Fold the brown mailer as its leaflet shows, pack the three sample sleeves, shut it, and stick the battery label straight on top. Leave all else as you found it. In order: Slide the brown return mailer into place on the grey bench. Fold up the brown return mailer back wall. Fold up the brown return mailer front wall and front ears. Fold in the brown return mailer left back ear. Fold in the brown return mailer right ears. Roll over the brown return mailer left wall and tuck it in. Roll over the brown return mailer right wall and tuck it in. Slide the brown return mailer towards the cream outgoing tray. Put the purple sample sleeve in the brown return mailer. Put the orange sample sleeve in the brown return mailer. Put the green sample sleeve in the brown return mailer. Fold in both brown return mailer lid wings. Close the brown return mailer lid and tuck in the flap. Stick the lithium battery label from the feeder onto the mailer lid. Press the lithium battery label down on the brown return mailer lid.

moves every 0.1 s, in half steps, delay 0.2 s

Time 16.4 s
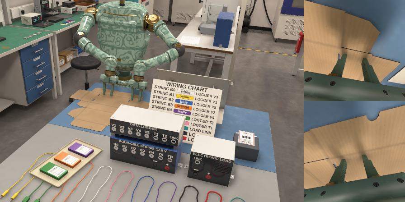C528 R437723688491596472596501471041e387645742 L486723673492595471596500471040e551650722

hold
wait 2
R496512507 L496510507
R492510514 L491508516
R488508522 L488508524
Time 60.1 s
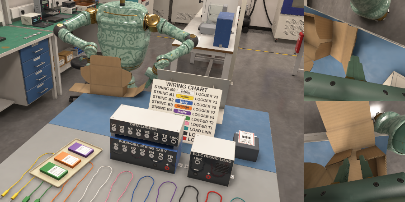C528 R411708711505600496515503599027e350636753 L500707697450586508585551488000e575638742

L463466504506500535500
L477480501504500520500
L491492497502500507500
hold
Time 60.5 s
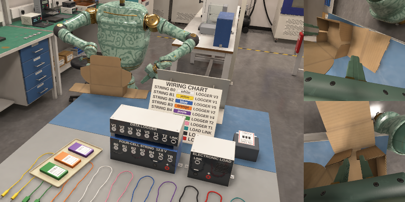C528 R411708711505600496515503599027e351636753 L494701698432573510572569490000e576638744

hold
hold
hold
L500502500
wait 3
L514508497498500485500
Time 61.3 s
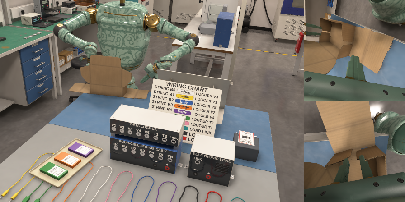C528 R411708711505600496515503599027e351636753 L493701698432572510572569490000e576639744

L528518496496500469500
L532522495493500463500
L534522493494500462500
L534520493494500462500
